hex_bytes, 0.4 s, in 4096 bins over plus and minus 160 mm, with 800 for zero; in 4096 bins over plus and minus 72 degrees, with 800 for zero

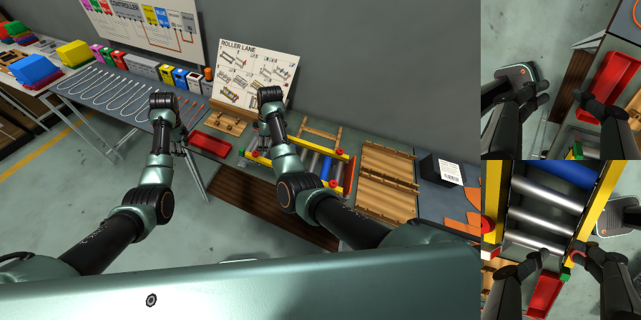R 94 599 488, 0 100 -1, -5 -1 -100, 35, tips 0 -27 145, 12 25 146, -12 26 146. L -241 600 460, 0 100 0, 17 0 99, 35, tips 0 26 145, 12 -26 146, -12 -25 147. Base. Camera 731, 0 83 56, 100 0 0

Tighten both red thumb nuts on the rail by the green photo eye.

7FB7FA804800800800B8E800800800800800800800800800806804804800800800B9C80080080080080080080080080077B840744
